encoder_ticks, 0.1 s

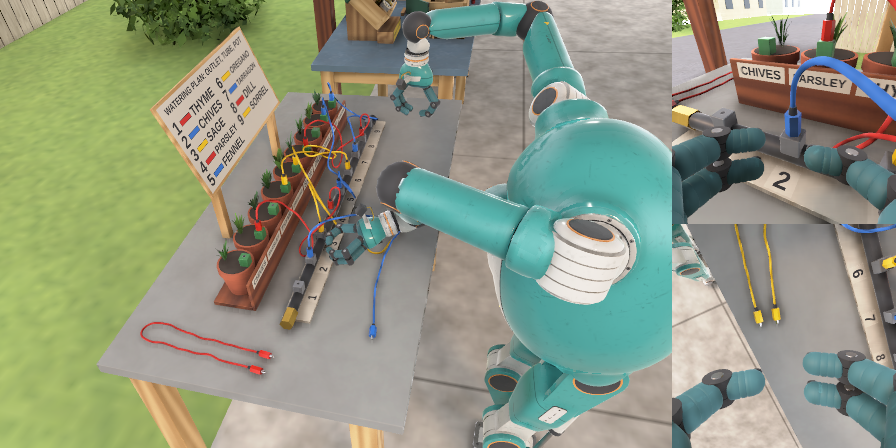R joints 51 103 -29 112 107 -93 50, 370 -423 225, 1 1 -100, 94 -35 0, 26, tips 0 -22 129, 12 21 131, -12 21 130. L joints 111 -3 -122 81 -130 98 52, 525 -27 70, 87 40 -28, 40 -91 -8, 27, tips 0 23 129, 12 -21 131, -12 -21 130. Torso joints 470. Base. Camera 198 843 933, 25 -72 -65, -96 -25 -8
2633,3222,1721,3319,3263,988,2618,26,0,-22,129,12,21,131,-12,21,130,3308,2012,659,2969,572,3163,2642,27,0,23,129,12,-21,131,-12,-21,130,470,0,0,2048

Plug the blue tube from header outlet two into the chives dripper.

2633,3221,1721,3319,3263,988,2619,26,0,-22,129,12,21,131,-12,22,131,3346,2083,735,3061,682,3127,2511,27,0,23,129,12,-21,131,-12,-22,131,470,0,0,2048
